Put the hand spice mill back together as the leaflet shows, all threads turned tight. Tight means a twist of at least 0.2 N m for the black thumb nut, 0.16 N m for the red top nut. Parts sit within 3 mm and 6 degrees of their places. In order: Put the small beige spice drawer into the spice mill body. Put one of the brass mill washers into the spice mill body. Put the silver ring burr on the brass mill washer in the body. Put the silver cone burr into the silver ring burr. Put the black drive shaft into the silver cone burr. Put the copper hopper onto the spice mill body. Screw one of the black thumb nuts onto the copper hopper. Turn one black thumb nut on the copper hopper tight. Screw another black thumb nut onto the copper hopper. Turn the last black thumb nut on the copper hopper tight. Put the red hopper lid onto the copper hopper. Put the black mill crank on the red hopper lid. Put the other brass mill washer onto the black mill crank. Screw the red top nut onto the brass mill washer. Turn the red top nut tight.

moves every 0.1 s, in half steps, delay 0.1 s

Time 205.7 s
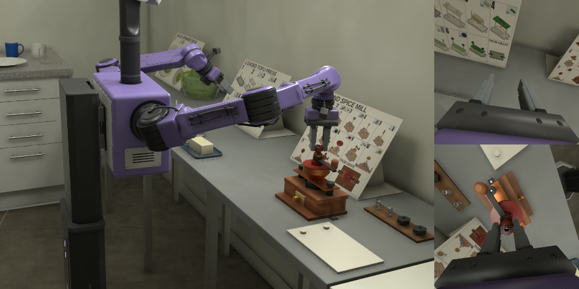C518 R581643684500600500400500504029e529591618 L513632830565567535548500412052e396614818

R501502498500644500500
R501502498500638500500
R499502497500602500500
hold
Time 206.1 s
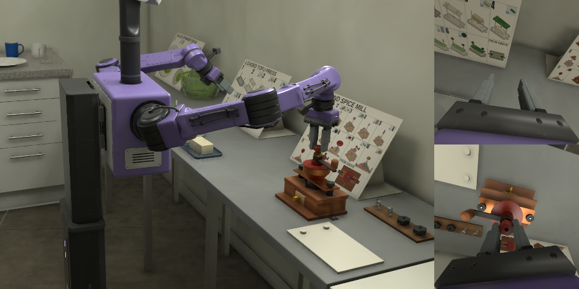C518 R581643684500600500431500572029e529592618 L513632829565567535548500412052e396614818

R498500499500524500500
hold
hold
hold
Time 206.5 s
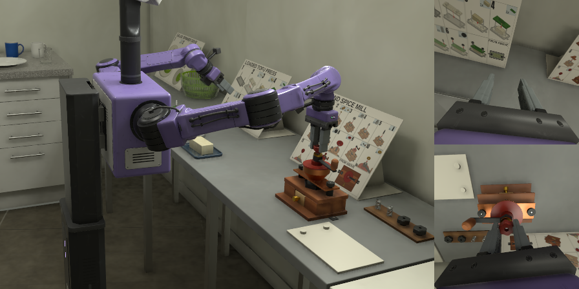C518 R581643684500600500445500583029e529593618 L513632830565567535548500412052e396614818

hold
R498502499500498500510
R498502499500498500507
hold
hold
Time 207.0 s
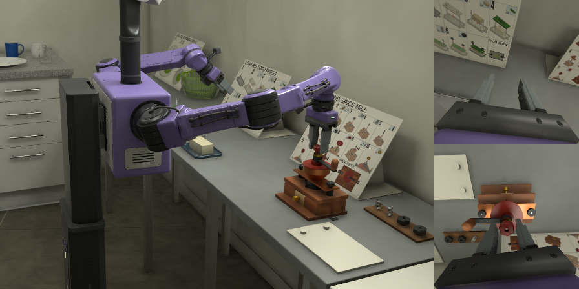C518 R581643684500600500445500583036e529593618 L513632829565567535548500412052e396614818

R500498500500476500500
R500498500500434500500
R500498500500392500500
R500500500500364500500
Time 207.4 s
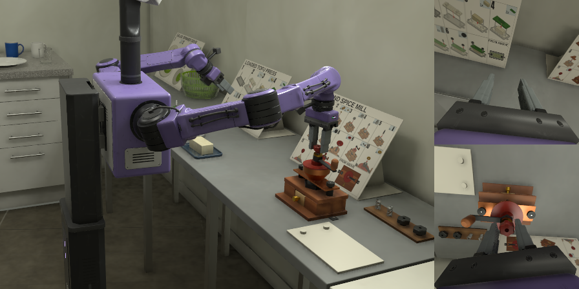C518 R581643684500600500431500572036e529592618 L513632829565567535548500412052e396614818

R500500500500354500500
R501500498500352500500
R500500500500352500500
R500500500500352500500
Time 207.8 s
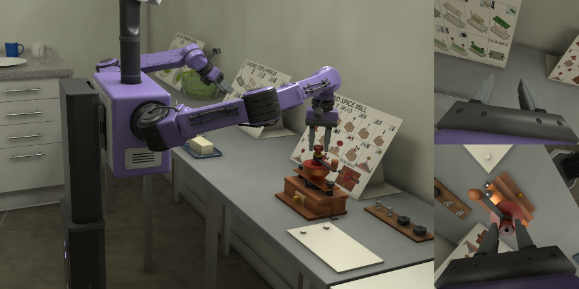C518 R581643684500600500400500503036e529591618 L513632829565567535548500412052e396614818

R500500500500352500500
R500498500500352500500
R501500498500352500500
R500498500501352498500
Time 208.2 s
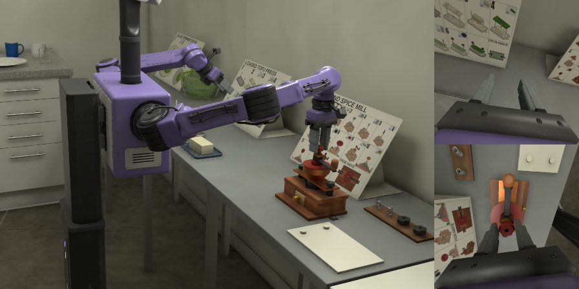C518 R581643684499600500428499430036e528589619 L513632829565567535548500412052e396614818

R500500500500350500500
R500500500500350500500
R500500500500350500500
R500500500502352501500
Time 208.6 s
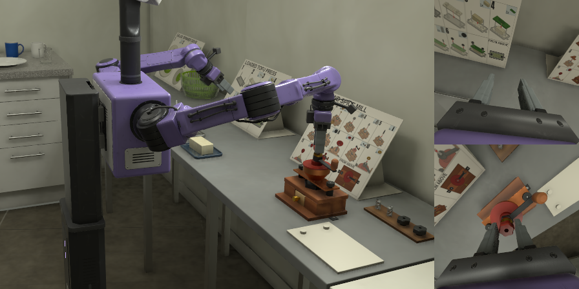C518 R581643684500600500501500400036e528588619 L513632829565567535548500412052e396614818

R500500500502352501500
R500500500500352500500
R500498500500352500500
R500498500500352500500
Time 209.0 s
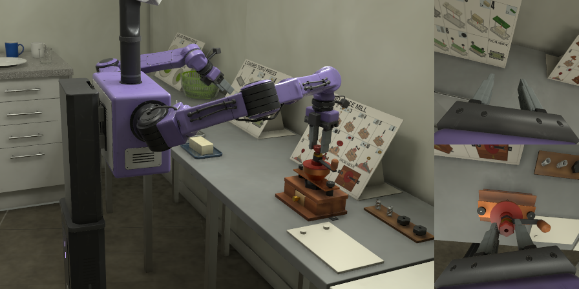C518 R581643684500600500573500431036e527587619 L513632829565567535548500412052e396614818

R498500499500352500500
R501500498502352501500
R500500500502352501500
R500500500502352501500
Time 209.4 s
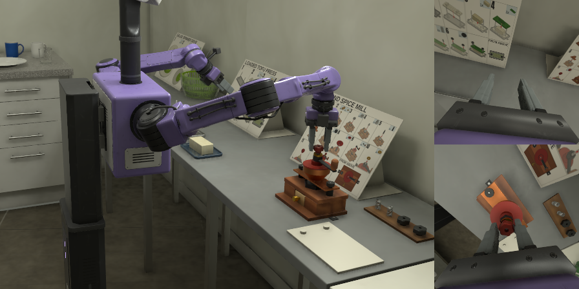C518 R581643684500600500600500505036e527586620 L513632829565567535548500412052e396614818

R500500500500352500500
R500500500500350500500
R500500500500374500500
R500500500500418500500
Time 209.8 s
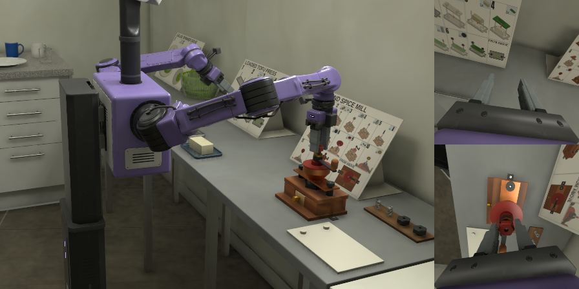C518 R581643684500600500566500575036e527585620 L513632829565567535548500412052e396614818

hold
hold
R498500499500496500488
hold
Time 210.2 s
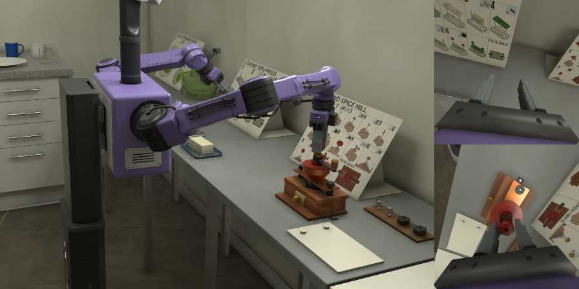C518 R581643684500600500544500590033e527585620 L513632829565567535548500412052e396614818

R500500500500500500500
hold
R500500500500526500492
R500500500500568500500
R500500500500610500500
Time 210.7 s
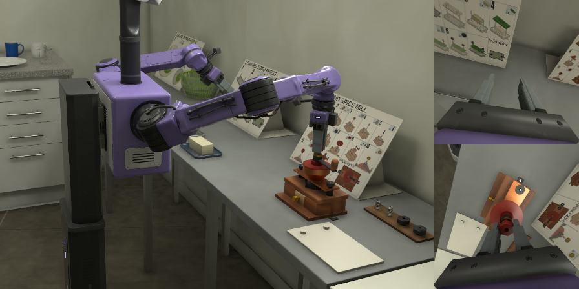C518 R581643684500600500546500589029e527585620 L513632829565567535548500412052e396614818

R500500500500634500500e505512496
R500500500500644500500
R500500500500648500500
R500500500500650500500
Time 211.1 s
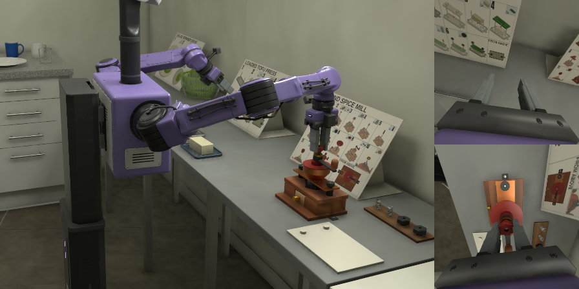C518 R581643684500600500589500545029e527586619 L513632829565567535548500412052e396614818

R500500500500650500500
R500500500500650500500
R500500500500648500500
R502500501500648500500
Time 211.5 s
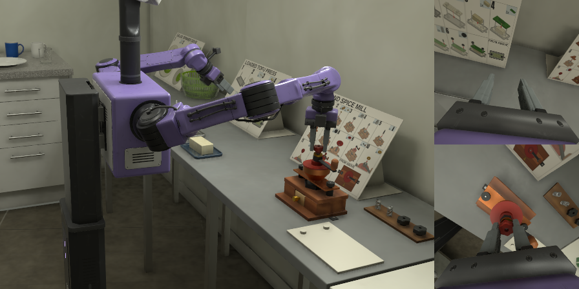C518 R581643684500600500594500466029e527587619 L513632829565567535548500412052e396614818

R502500501500648500500
R502500501500650500500
R502500501500650500500
R503500499500650500500
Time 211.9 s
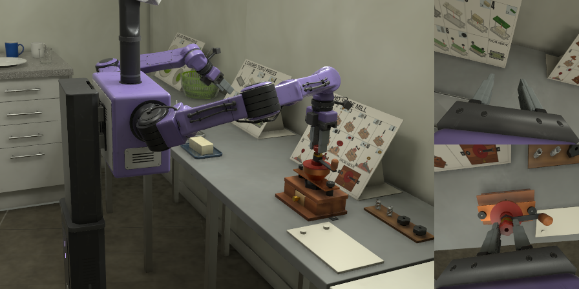C518 R581643684500600500531500405029e528588619 L513632829565567535548500412052e396614818

R503500499500648500500
R503500499500648500500
R503500499500650500500
R503500499500650500500
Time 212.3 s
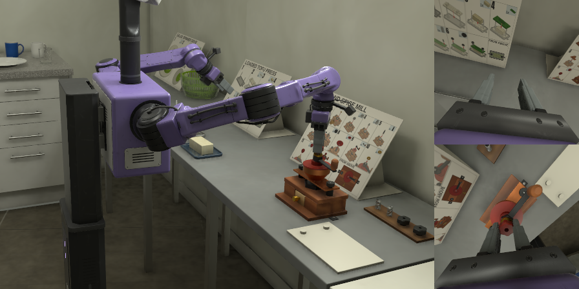C518 R581643684500600500462500407029e528589618 L513632829565567535548500412052e396614818

R501500498500650500500
R501500498500650500500
R501500498500650500500
R501500498500650500500
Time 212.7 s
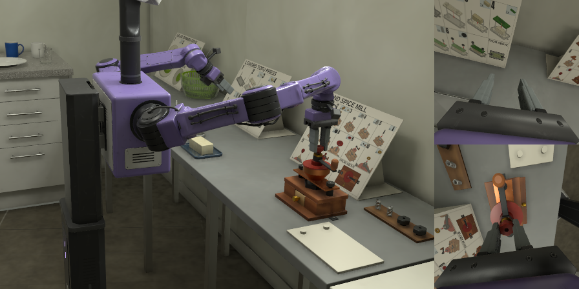C518 R581643684500600500404500473029e529591618 L513632830565567535548500412052e396614818

R501500498500648500500
R501500498500648500500
R501500498500648500500
R501500498500626500500
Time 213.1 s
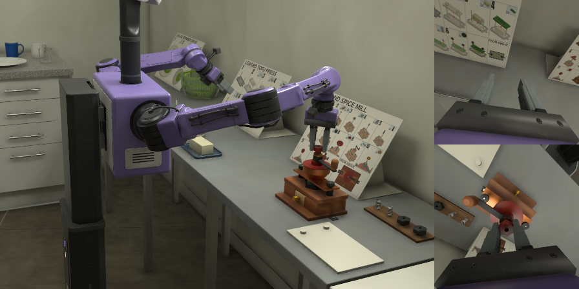C518 R581643684500600500409500542029e529592618 L513632830565567535548500412052e396614818

R499500497500582500500
R499500497500540500500
hold
hold
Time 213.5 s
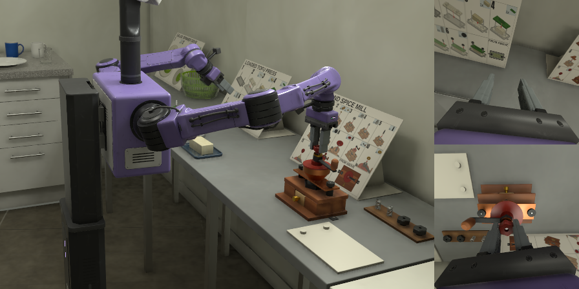C518 R581643684500600500444500583029e529593618 L513632830565567535548500412052e396614818

hold
R499500497500500500510
R499500497500500500507
R500500500500492500500
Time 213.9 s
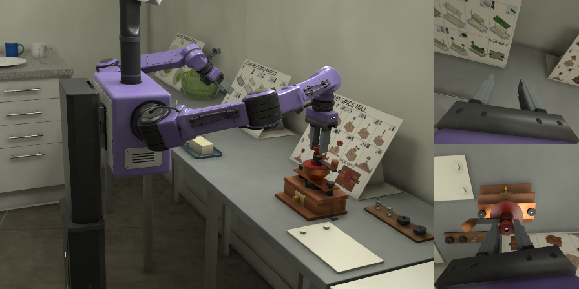C518 R581643684500600500446500584039e529593618 L513632830565567535548500412052e396614818

R499500502500454500500
R499500502500410500500
R499498502500376500500
R500498500500358500500
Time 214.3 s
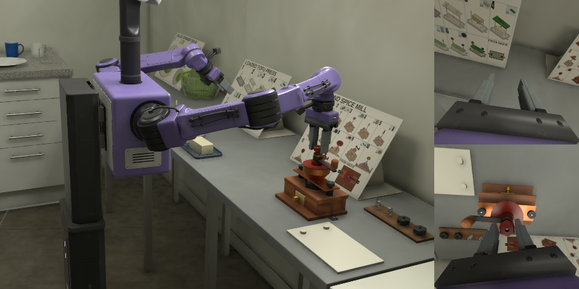C518 R581643684500600500432500573036e529592618 L513632829565567535548500412052e396614818

R500498500500354500500
R501500498500352500500
R500500500500352500500
R500500500500352500500
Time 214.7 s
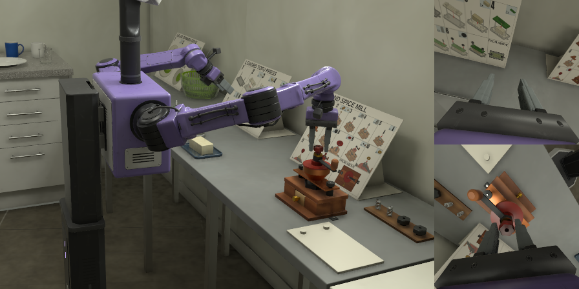C518 R581643684500600500400500505036e529591618 L513632829565567535548500412052e396614818

R500500500500352500500
R500500500500352500500
R501500498500352500500
R500498500500350500500
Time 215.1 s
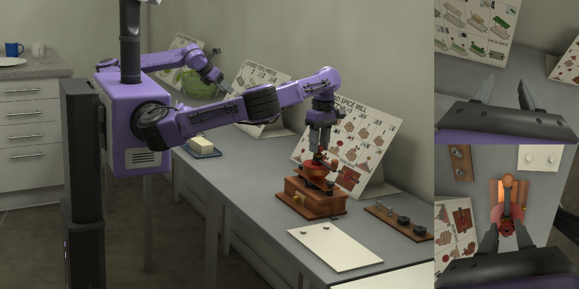C518 R581643684500600500427500432036e528589619 L513632829565567535548500412052e396614818

R500498500500350500500
R500500500500352500500
R500500500502352501500
R500500500502352501500
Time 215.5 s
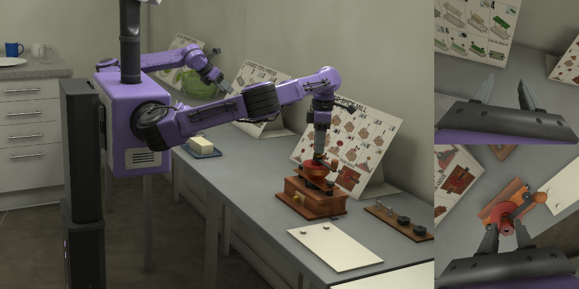C518 R581643684500600500499500400036e528588619 L513632829565567535548500412052e396614818

R500500500502352501500
R500500500501352498500
R498500499501352498500
R498500499500352500500
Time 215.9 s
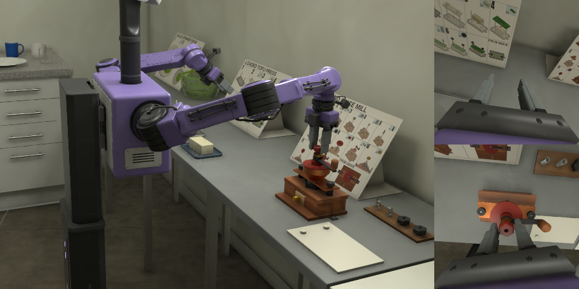C518 R581643684499600500571500430036e527587619 L513632829565567535548500412052e396614818

R498500499500350500500
R500500500500350500500
R500500500500350500500
R500500500500352500500
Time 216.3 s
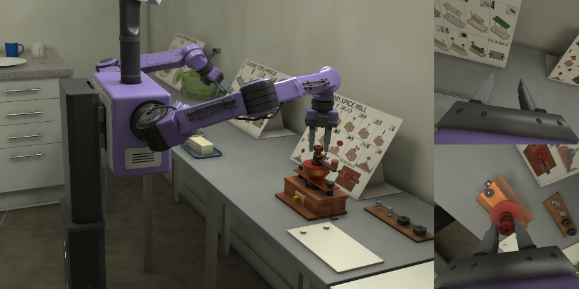C518 R581643684500600500600500503036e527586619 L513632829565567535548500412052e396614818

R500498500500352500500
R500498500500360500500
R500498500500396500500
R500500500
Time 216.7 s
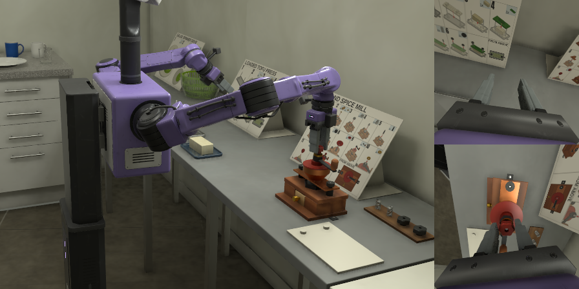C518 R581643684500600500567500574036e527585619 L513632829565567535548500412052e396614818

hold
R500500500500494500488
hold
hold
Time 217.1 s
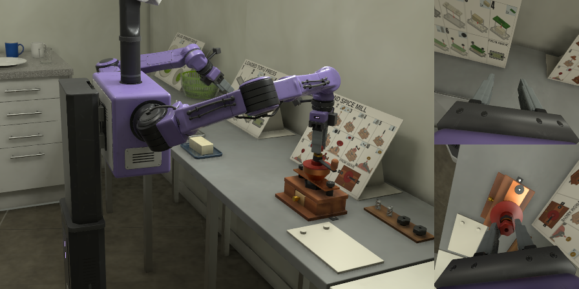C518 R581643684500600500546500589029e527585620 L513632829565567535548500412052e396614818

hold
R500500500500508500492
R500500500500544500500
R500500500500588500500
R500500500500624500500
